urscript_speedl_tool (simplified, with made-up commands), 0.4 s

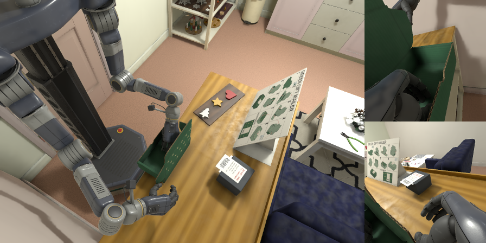R -35 805 217, 17 69 70, 97 0 -23, 32, tips 15 23 124, 21 70 125, 4 70 125, -12 71 122, -28 72 110. L -58 915 446, -26 95 -15, -16 12 98, 10, tips 17 -36 123, 21 -63 125, 4 -60 123, -12 -61 119, -27 -67 110. Base. Camera 933, 3 84 54, 100 -3 0

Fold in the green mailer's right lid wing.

right: speedl(in_tool([0.046, -0.094, 0.074, -0.06, 0.22, 0.07]), a=5)
right: rq_move(170)
right: set_thumb([0.000, 0.000, 0.000])
right: set_index([0.000, 0.000, 0.000])
right: set_middle([0.000, 0.000, 0.000])
right: set_ring([0.000, 0.000, 0.000])
right: set_little([0.000, 0.000, 0.000])
left: speedl(in_tool([0.000, 0.000, 0.000, 0.00, 0.00, 0.00]), a=5)
left: rq_move(209)
left: set_thumb([0.000, 0.000, 0.000])
left: set_index([0.000, 0.000, 0.000])
left: set_middle([0.000, 0.000, 0.000])
left: set_ring([0.000, 0.000, 0.000])
left: set_little([0.000, 0.000, 0.000])
set_base([0.000, 0.000, 0.000])
